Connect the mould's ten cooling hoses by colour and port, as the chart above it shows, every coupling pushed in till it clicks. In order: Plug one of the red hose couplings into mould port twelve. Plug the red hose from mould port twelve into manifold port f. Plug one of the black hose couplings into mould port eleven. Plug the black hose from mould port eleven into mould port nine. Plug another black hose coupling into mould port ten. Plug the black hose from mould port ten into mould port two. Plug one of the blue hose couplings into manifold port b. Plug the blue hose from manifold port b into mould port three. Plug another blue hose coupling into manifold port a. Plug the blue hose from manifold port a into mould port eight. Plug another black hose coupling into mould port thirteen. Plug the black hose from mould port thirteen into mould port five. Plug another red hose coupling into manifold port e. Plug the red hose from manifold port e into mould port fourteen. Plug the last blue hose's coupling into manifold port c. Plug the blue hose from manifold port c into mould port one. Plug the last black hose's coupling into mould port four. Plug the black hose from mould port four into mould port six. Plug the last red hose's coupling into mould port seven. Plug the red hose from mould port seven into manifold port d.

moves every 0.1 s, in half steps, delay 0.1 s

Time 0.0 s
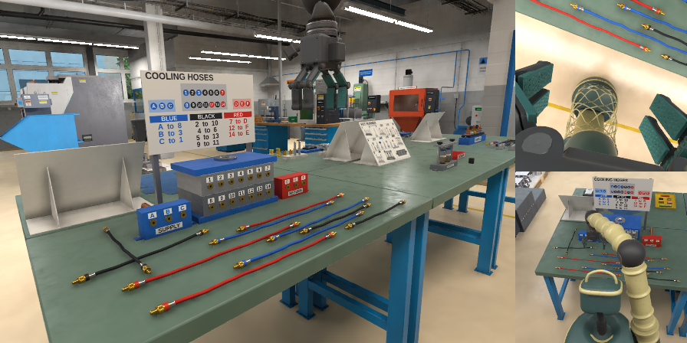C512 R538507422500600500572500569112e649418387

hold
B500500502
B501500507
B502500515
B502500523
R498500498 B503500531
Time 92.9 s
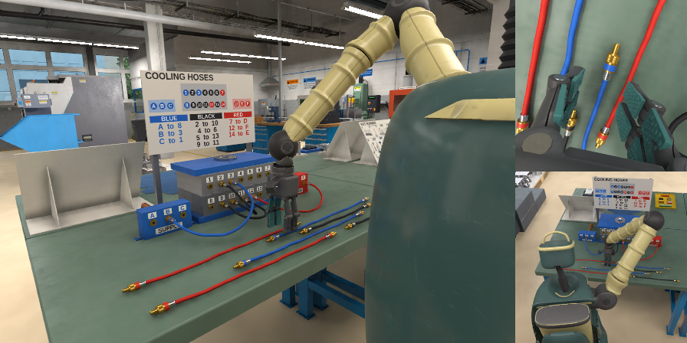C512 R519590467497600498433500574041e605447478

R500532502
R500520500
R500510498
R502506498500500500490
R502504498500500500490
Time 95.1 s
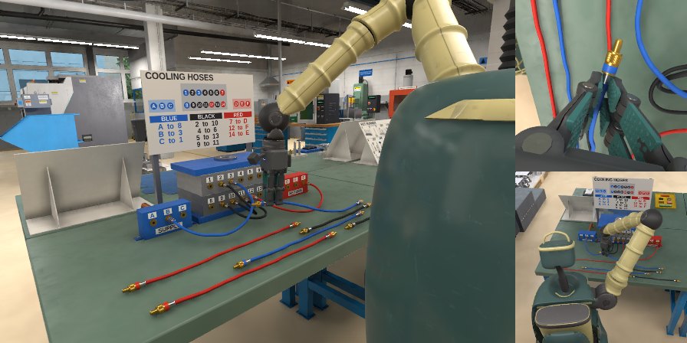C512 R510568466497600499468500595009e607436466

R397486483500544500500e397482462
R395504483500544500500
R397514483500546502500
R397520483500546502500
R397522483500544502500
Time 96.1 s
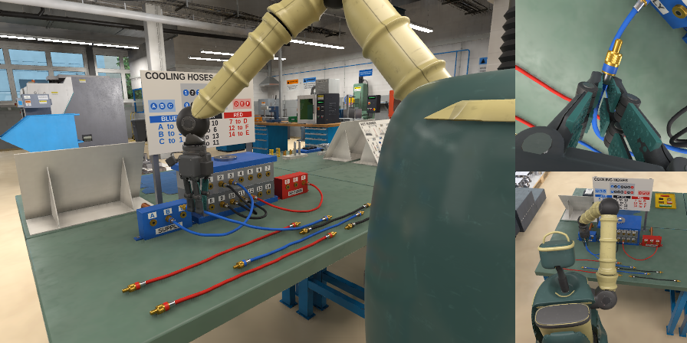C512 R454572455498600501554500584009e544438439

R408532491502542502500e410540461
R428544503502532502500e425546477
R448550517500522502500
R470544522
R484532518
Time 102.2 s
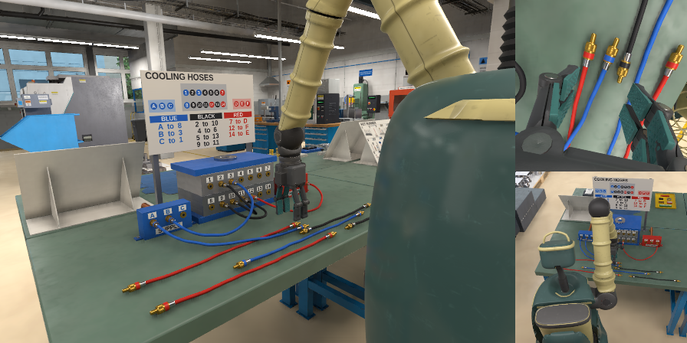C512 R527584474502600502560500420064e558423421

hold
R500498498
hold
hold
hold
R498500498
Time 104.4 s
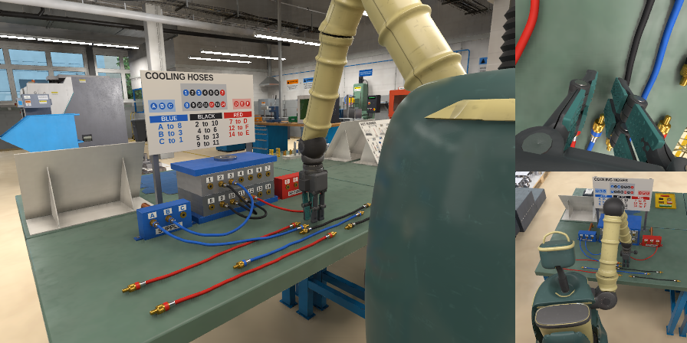C512 R546594492503600502557500418022e564429441

R501508490
R502502484
R491502479
R479502474
R468502472e482500486
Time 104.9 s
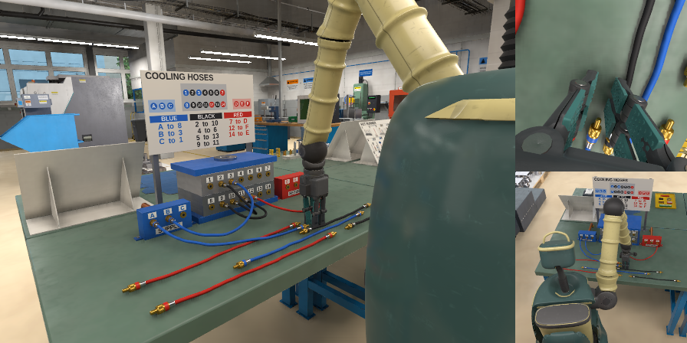C512 R546596490503600502556500417022e563429441

R460502473
R458502473
R463502474
R463502474
R463502474
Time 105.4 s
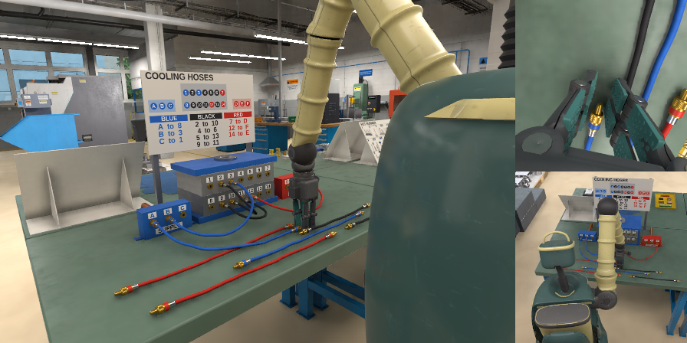C512 R537596482503600502557500418022e556429436

R463502474
R467502478
R476502483
R482502488
R489504493500502500478
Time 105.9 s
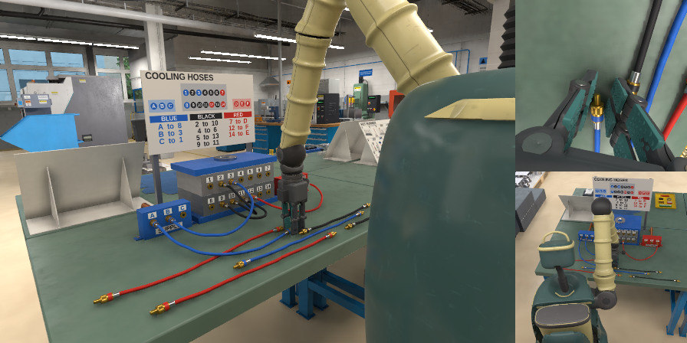C512 R528596477503600502557500418022e550430430

hold
hold
hold
hold
hold
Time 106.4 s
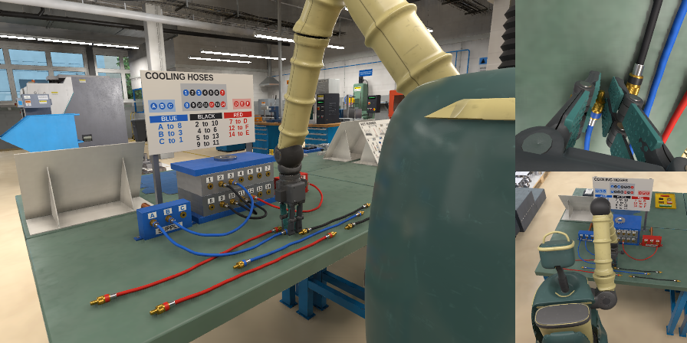C512 R527596476503600502556500417014e549430429

R500500500
hold
hold
hold
R500500500500500500514
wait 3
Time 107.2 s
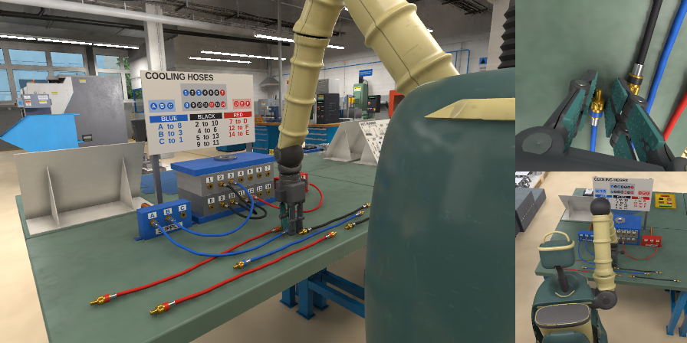C512 R527596476503600502556500417029e550430429

R500496500
R500486500
R500472500500498500536
R500462498
R500462498
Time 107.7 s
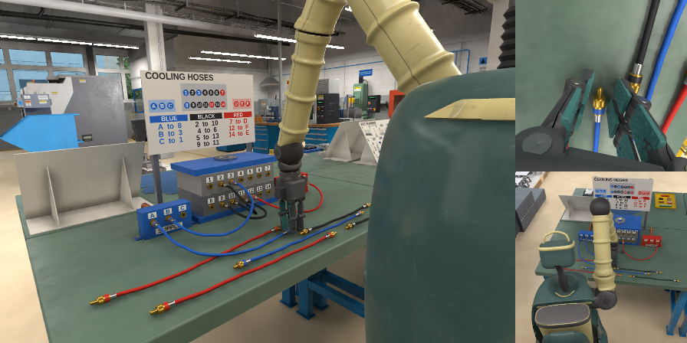C512 R527592476503600502557500418040e552427425

R500468500
R500478500
R500490500
hold
hold
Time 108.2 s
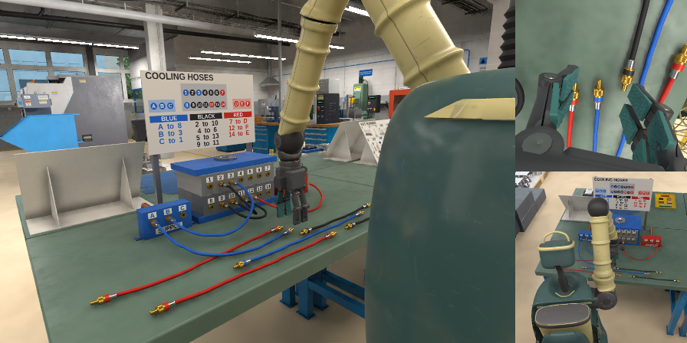C512 R527586476503600502557500418064e555425422

hold
hold
hold
R502500500
hold
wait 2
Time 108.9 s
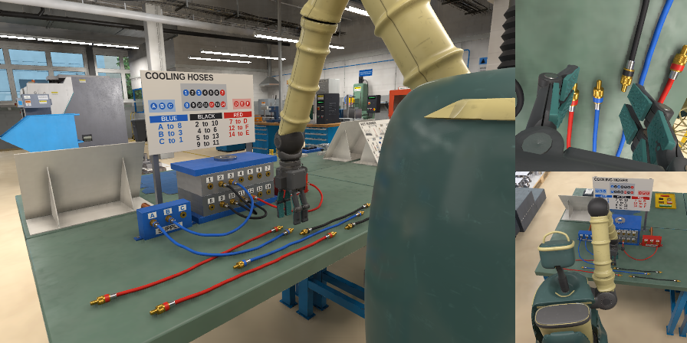C512 R527586476503600502557500418064e555425422

R489502489500494500462
R477508479500486500500
R468512468500480500500
R463514464500476500500
R466516466500476500500
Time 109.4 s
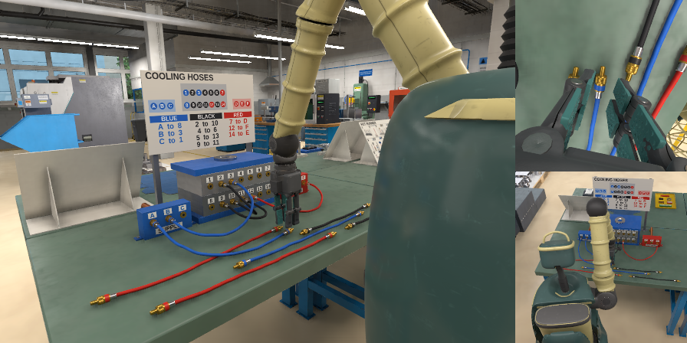C512 R522588471503600502565500424026e553425421

R470520471500480502500
R482526482500486502500
R493530493
R500526498498498500500
R500518500
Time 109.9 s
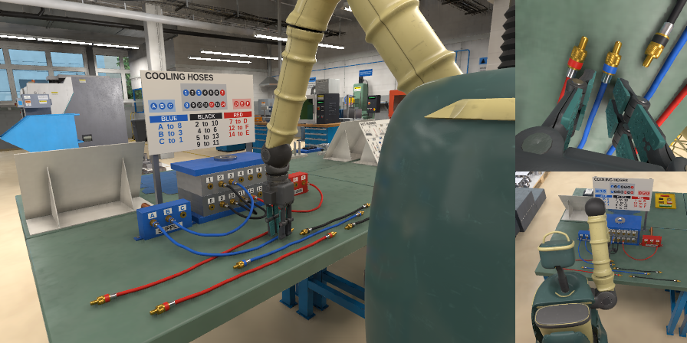C512 R517595466503600503575500434026e547428422

R500508500
hold
R500502498500500500474
hold
hold
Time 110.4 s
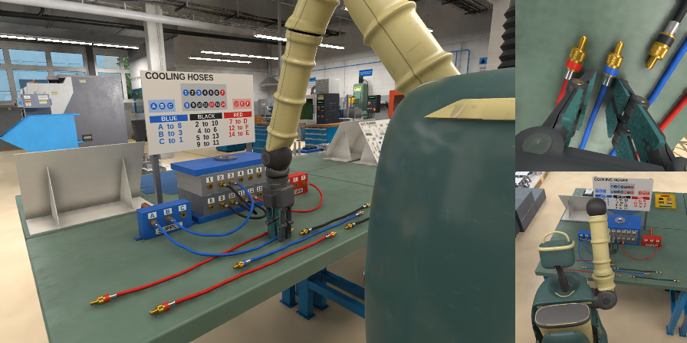C512 R517596466502600502575500434019e547430425

hold
hold
hold
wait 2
R498476502500494500500
R494450503500486500500e537474477
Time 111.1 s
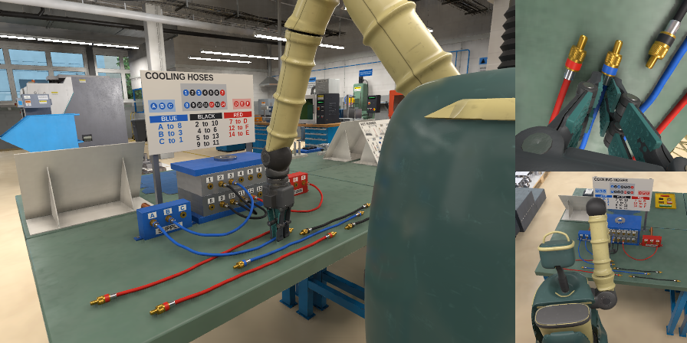C512 R516595466502600502576500435009e548429424

R492426503500470500500e561462472
R491414505500454500500e576460477
R485410510500448500500e581462484
R475412513500448500500e576470495
R457432524500448500500
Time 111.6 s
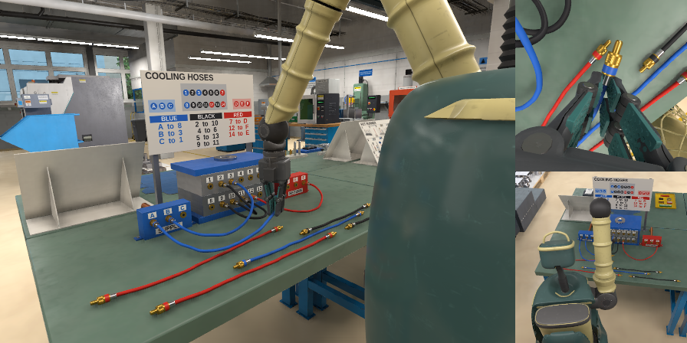C512 R514575468501600503594500465009e563421419

R438454534500446500500
R423472544500446498500
R419478546500446500500
R419478544500446500500
R421478542500446502500
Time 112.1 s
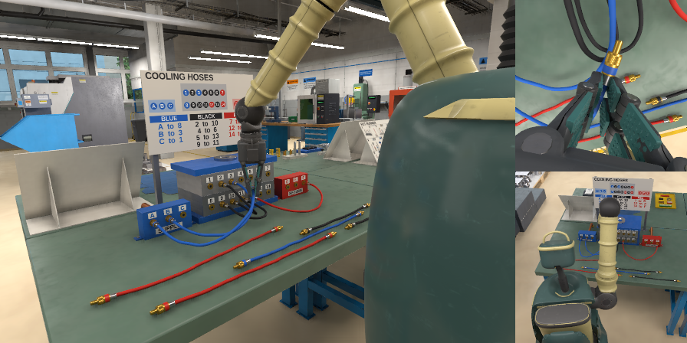C512 R496564478500600503599499514009e569422429

R419480544500446502500e495534573
R423484544500448502500
R434500536500454502500
R449522526500460502500
R468556518500474500500
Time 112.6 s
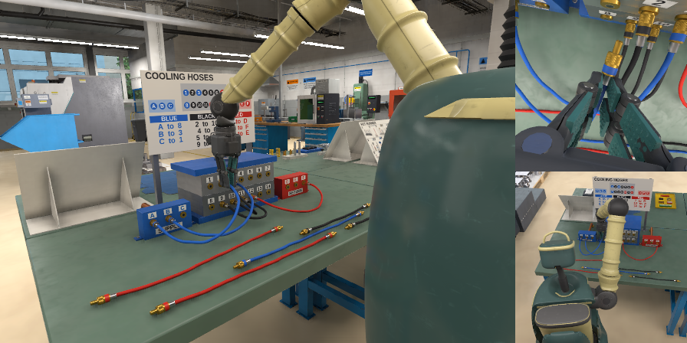C512 R475562489499600502580500560009e564433450

R485582512500488500500
R493592507
R496584502e465536525
R498562500502500502500e474528519
R500542500e481518512
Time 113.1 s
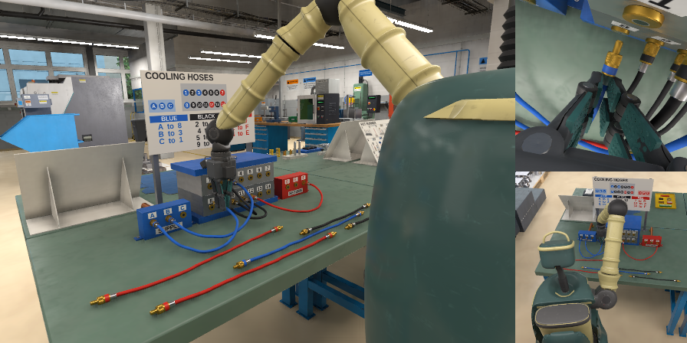C512 R472582491499600502576500565009e555442456

R500518500e489508505
Re496504500
R500500500
hold
hold
R496498502498500498500
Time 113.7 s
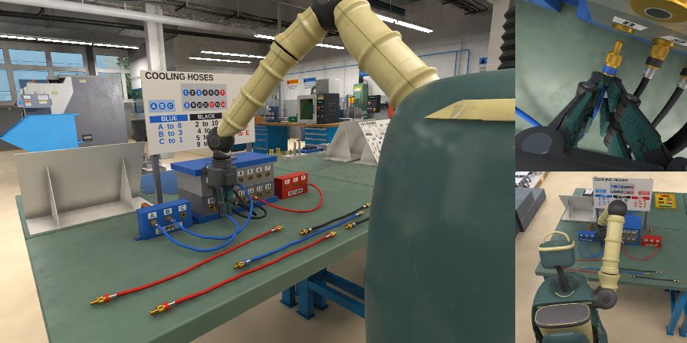C512 R472586492498600503576500565009e553444458

R493498505
R491498507498500498500
R493500509
R491498511
R489498511
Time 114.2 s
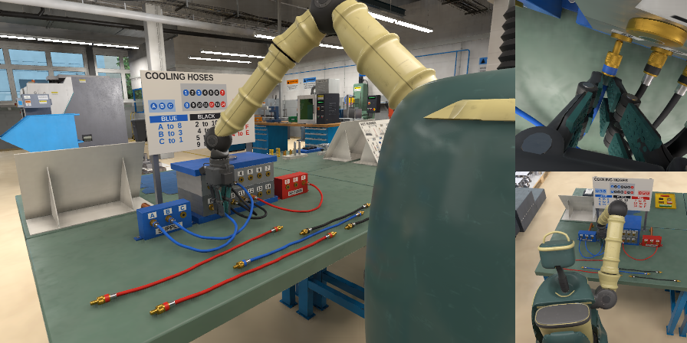C512 R470586493499600501576500565009e552446460

R488500514
R488500514
R486500516
R482500520
R486500516
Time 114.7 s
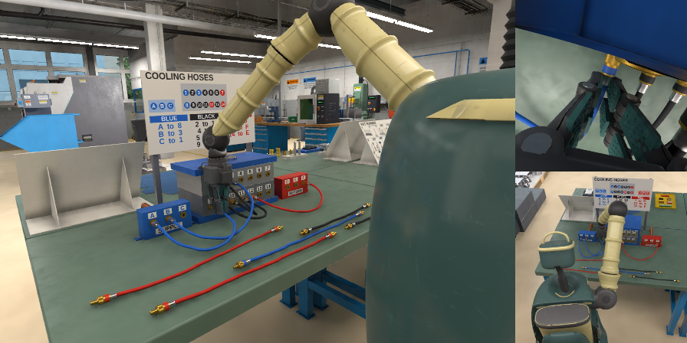C512 R468586495500600500576500565009e551448461

R488500514
R495500507
R500500500
R500500498
hold
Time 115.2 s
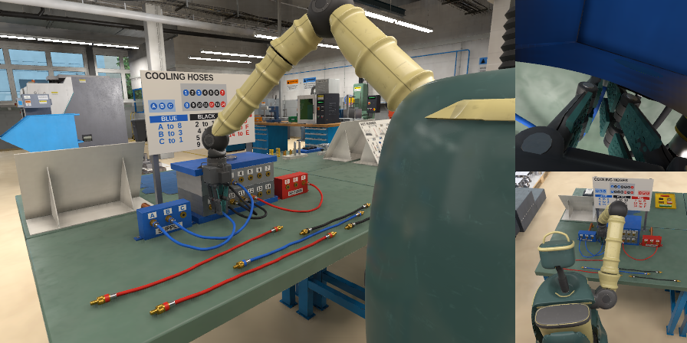C512 R468586496500600500576500565009e551448461

hold
R500498498500500500514
R500498498500500500513
hold
R500500500
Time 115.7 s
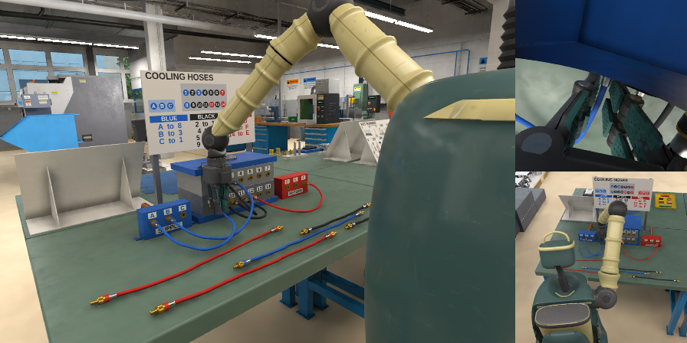C512 R468586496500600500576500564023e551448461

R500488500
R502466498
R503438494
R505414493
R509406493500494500500
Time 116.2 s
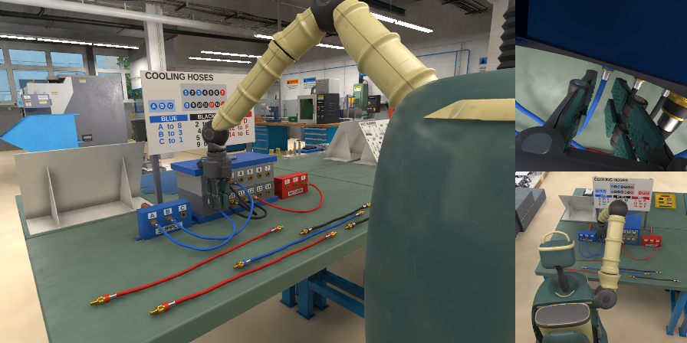C512 R469577495499600501576500565022e556442457

R513412492500488500500e555466489
R531434488500478500540
R555462485500468500540
R578486480500458500537
R594500476500452500500
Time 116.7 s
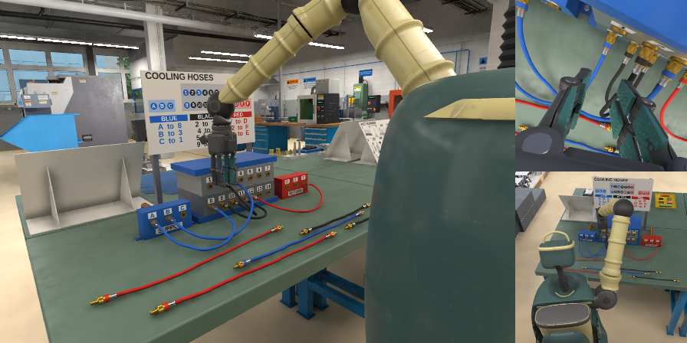C512 R476560493499600501565500576048e570435456

R601506473500448500500
R603508473500446500500e614500526
R605512473500446500500e616506528
R603518473500446500500e612512526
R598530476500448498500e600520528
